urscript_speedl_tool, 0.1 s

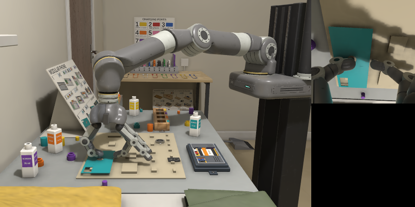R -142 386 915, -1 100 -5, 100 1 3, 30, tips 0 -28 158, 30 125 157, 0 25 160, -30 125 157. Camera 407, 0 23 97, 100 -2 0

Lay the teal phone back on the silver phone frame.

speedl(in_tool([0.001, -0.001, 0.018, 0.00, 0.00, 0.00]), a=5)
rq_move(205)
set_thumb([0.000, 0.000, 0.000])
set_index([0.000, 0.000, 0.000])
set_middle([0.000, 0.000, 0.000])
set_ring([0.000, 0.000, 0.000])
